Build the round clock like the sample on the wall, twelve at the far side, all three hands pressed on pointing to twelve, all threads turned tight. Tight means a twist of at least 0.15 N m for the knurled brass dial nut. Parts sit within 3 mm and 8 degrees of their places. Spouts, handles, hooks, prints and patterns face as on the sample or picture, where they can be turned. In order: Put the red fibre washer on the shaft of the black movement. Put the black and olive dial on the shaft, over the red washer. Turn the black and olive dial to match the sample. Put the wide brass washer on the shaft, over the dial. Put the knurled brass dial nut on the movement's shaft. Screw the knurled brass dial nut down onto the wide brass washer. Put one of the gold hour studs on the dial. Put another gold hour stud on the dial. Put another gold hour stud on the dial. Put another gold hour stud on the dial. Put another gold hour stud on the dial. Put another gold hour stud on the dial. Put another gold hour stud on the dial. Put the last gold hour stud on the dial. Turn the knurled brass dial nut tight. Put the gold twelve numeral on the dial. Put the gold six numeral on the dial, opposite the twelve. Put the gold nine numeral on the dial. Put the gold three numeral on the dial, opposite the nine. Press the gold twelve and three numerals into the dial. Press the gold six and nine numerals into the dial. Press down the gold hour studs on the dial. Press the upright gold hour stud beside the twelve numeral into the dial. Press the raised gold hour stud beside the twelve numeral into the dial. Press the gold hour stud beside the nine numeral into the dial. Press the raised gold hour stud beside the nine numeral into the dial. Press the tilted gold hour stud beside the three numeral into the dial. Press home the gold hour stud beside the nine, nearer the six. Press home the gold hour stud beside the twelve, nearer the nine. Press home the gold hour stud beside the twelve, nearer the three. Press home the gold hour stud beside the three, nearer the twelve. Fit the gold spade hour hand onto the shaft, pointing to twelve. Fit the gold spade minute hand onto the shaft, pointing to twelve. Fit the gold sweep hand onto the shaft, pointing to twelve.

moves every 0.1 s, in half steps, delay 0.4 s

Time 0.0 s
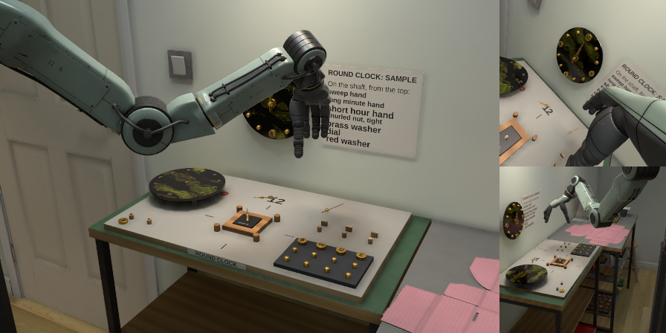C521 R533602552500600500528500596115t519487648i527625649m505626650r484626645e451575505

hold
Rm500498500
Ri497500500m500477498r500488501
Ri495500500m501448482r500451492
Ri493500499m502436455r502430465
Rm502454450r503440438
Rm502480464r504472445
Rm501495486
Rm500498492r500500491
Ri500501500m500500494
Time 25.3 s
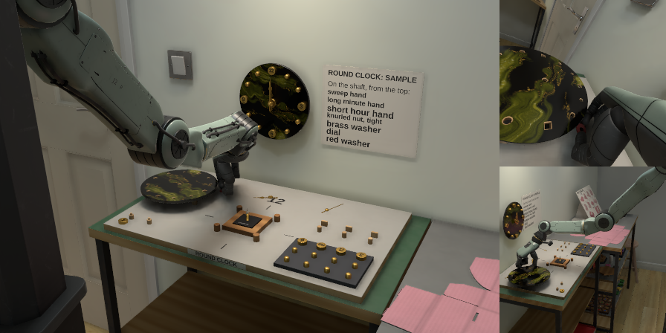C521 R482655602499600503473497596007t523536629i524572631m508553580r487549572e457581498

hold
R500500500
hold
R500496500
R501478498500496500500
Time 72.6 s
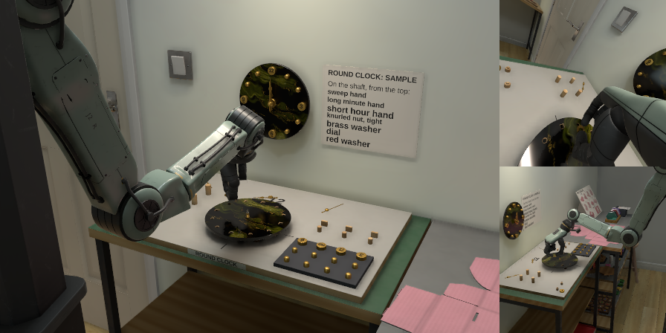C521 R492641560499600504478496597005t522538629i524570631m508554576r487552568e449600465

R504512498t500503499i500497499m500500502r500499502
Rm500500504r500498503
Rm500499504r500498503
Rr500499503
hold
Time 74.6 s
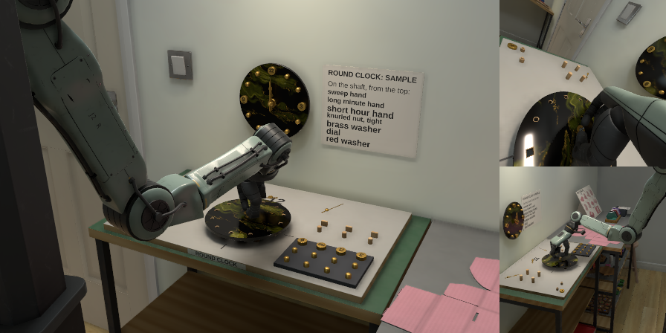C521 R500650554499600503473497596004t522538629i524570631m508552582r487550573e453599464

R498506499
R498508499
R497508501
hold
R498504499
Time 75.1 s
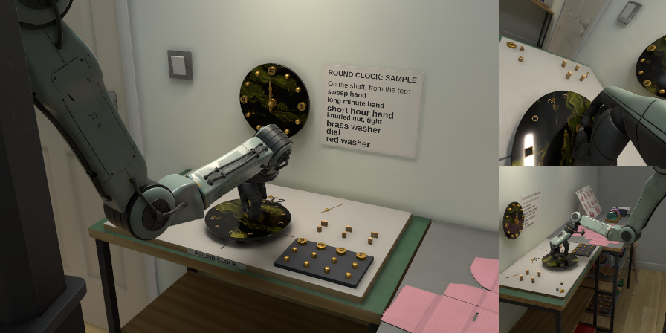C521 R500651554499600503473497596004t522538629i524569631m508552582r487550573e453599464

hold
hold
R499500502
Rt502504498r500500499
Rt501503499i500498499
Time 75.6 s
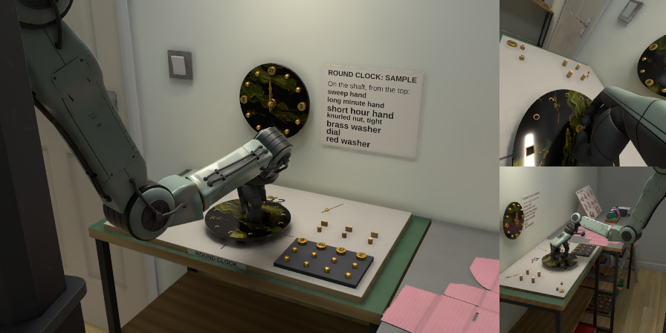C521 R500652554499600503472497596004t522538629i524569631m508552582r487550573e453599464

R500500500t500501500i500499500r500500499
Rt499500500i500501500r500500501
Rt500499500r500500501
Rt500498500i500502500
hold
Rt500496500i499503500
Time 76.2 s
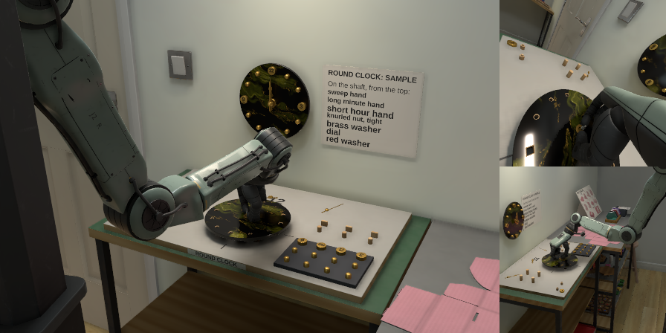C521 R500652554499600503472497596004t522538629i524569631m508552582r487550572e453599464

Rt500495500i499504500
Rt500496500
hold
hold
R500496500
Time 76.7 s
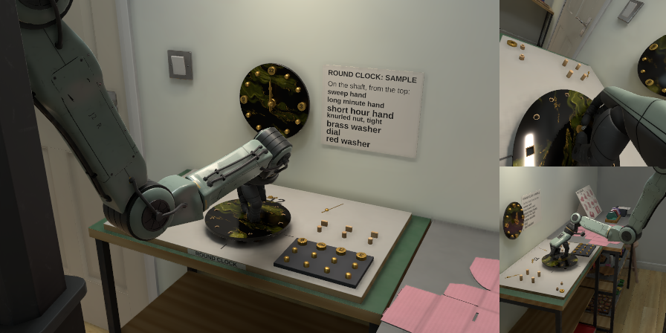C521 R500652554499600503472497596008t522535629i524572631m508552582r487550573e453599464

R500490500
R500482500t500501500i500502500m500500503r500499502
R500476500t501503500m500500505r500499504
R500474500m500500506r500499505
R500476500t500503500
R500484500m500500503r500500502
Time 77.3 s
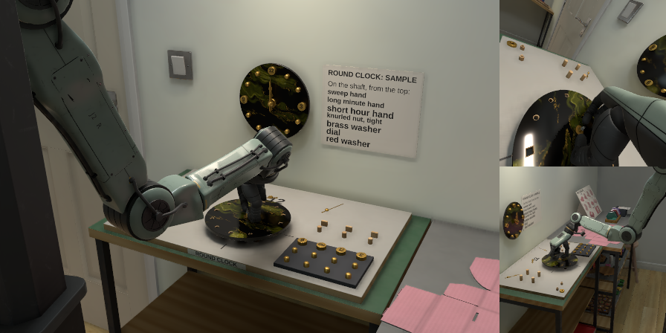C521 R500650554499600503473497596012t522532629i524575631m508552582r487550573e453599464

Rr500500501
Rr500500501
hold
R496500500t500498499i499502499
R478500501500496500500t500494499i499505499
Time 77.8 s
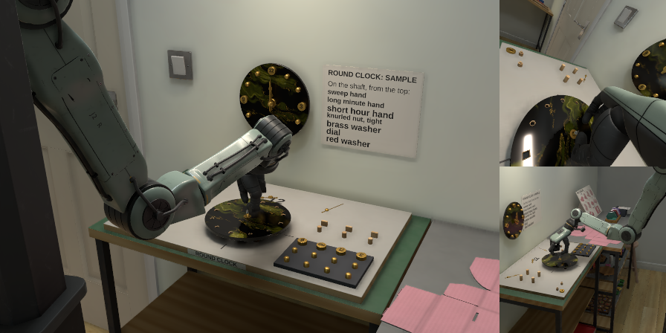C521 R500645554499600503473497596009t522536629i524577631m508552589r487549579e453599464

R456502504500490500500t500494500i499506499
R429502507500484500500i499504500
R410502507500480500500
R402502510500480500500
R400502509501478503500
R400504509501478503500
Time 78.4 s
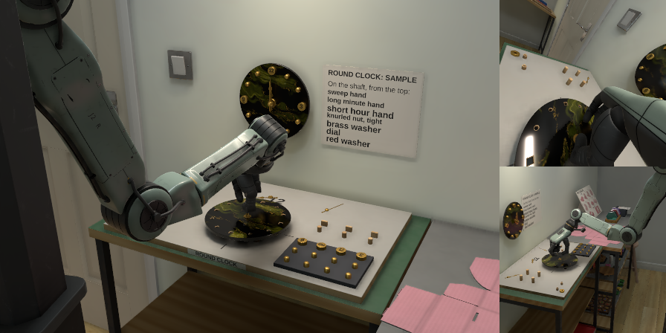C521 R493645555499600503468497595017t522531629i523582630m508552589r487549579e449600463

R400504509499478502500
R399502510500478500500
R399502510502478501500
R400504509501478503500
R400502509501478503500
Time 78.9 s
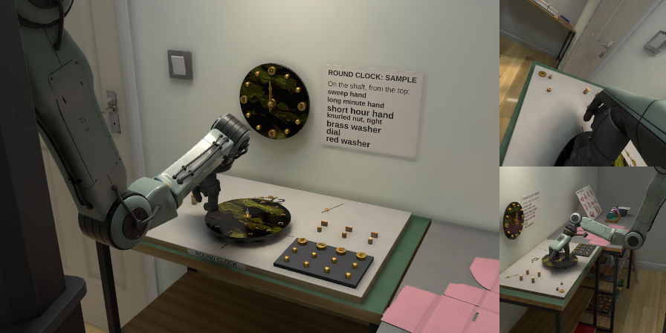C521 R466646557499600503449497586018t522530629i523583630m508552589r487549579e440603460

R399502510499478502500
R402502510499478502500
R412504508501482503500
R429506507501486503500
R456510504502490501500
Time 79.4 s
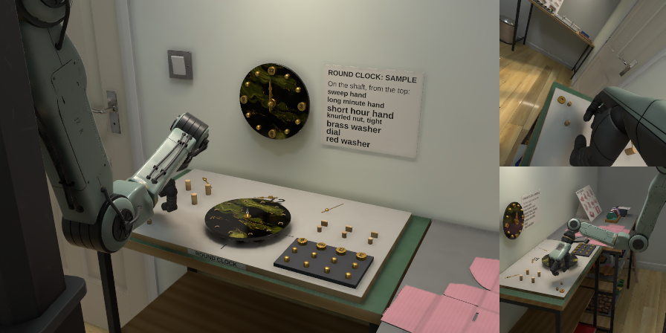C521 R435647560499600502431498572018t522530629i523583630m508552589r487549579e434603460

R477512503502494501500
hold
hold
hold
R500500500
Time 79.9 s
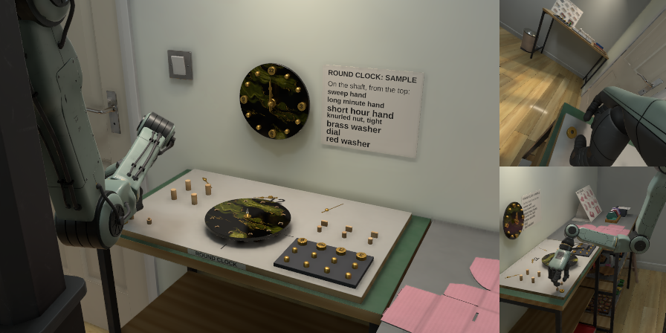C521 R419649562498600502423497563018t522530629i523583630m508552589r487549579e431603461

R500502500
R500510500
R500518500
R500526500
R498532499
